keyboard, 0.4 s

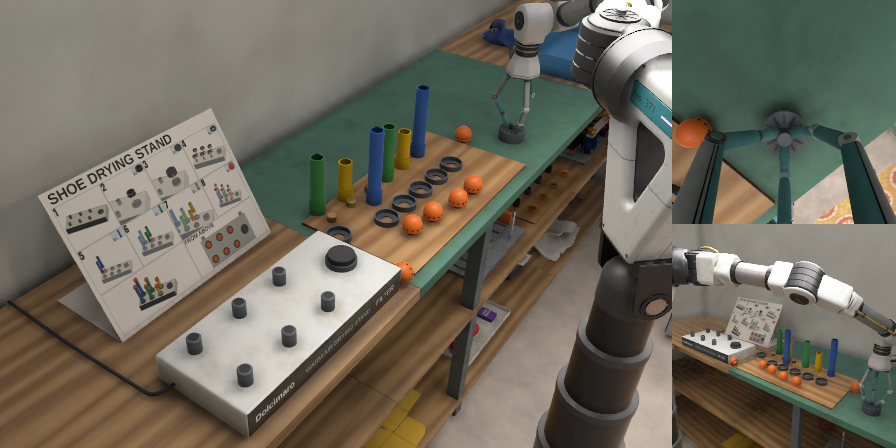R 492 879 1690, 0 100 0, 93 0 -36, 16, tips 0 -14 199, 13 8 199, -11 8 199. Base. Camera 1742, 1 58 81, 100 -1 0

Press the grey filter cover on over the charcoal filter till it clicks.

> a8 r41 s11 x15 middle -1 0 1
